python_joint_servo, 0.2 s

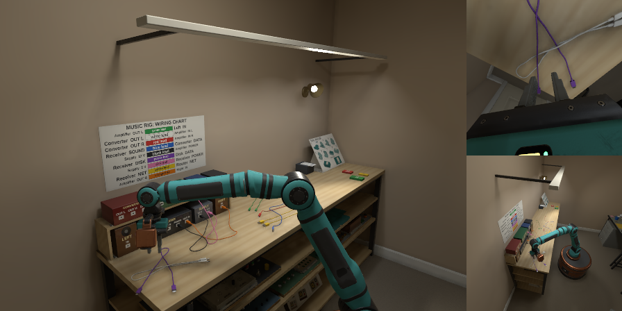R joints -32 23 74 5 84 -98, 750 451 105, -6 7 -100, -78 -63 0, 29. Camera -100 1122 733, 55 -80 -24, -82 -57 -1
arm.servo_j([-0.557, 0.398, 1.287, 0.086, 1.464, -1.702])
arm.gripper.move(0.029)

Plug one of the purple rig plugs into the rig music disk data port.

arm.servo_j([-0.615, 0.435, 1.296, 0.210, 1.391, -1.521])
